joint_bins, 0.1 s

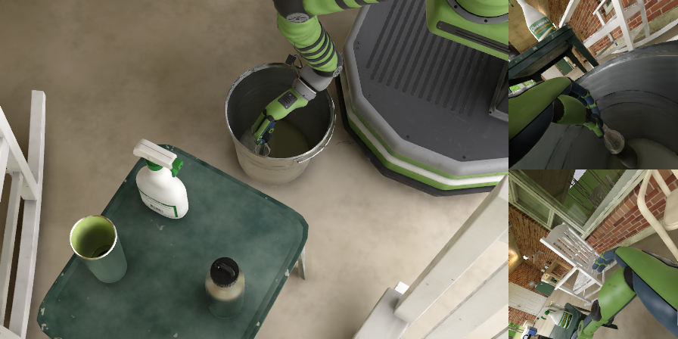R joints 11 56 5 105 98 55 -80, 626 -2 736, -22 97 -14, 98 21 -6, 118, tips 15 -28 141, 23 110 144, 6 110 144. L joints 24 110 -8 84 46 -83 6, 403 378 181, 13 36 -92, -38 -84 -38, 23, tips 16 -24 147, 24 -61 144, 6 -63 144. Torso joints 286. Camera 161 1153 1834, 13 -37 -92, -92 -40 3

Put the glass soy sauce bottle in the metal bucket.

128 128 128 128 128 128 128 255 128 128 128 128 128 128 128 128 128 128 128 128 128 128 128 128 45 127 134 128 129 124 129 128 125 129 128
